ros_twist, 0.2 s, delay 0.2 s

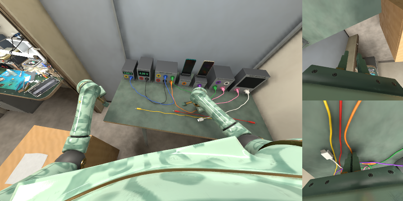R 378 -411 22, 2 -41 -91, 100 3 0, 2. L 531 254 125, 44 25 -87, -51 86 -1, 26. Base. Head -11 57. Camera 107 -14 654, 54 -10 -84, -19 -98 0

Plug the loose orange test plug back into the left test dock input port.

right_twist: {linear: {x: 0.017, y: 0.078, z: 0.000}, angular: {x: -0.01, y: 0.00, z: 0.16}}
right_gripper: {position: 0.000}
left_twist: {linear: {x: 0.000, y: 0.000, z: 0.000}, angular: {x: 0.00, y: 0.00, z: 0.00}}
left_gripper: {position: 0.026}
cmd_vel: {linear: {x: 0.000, y: 0.000}, angular: {z: 0.00}}
head: {pan: 0.00, tilt: 0.00}
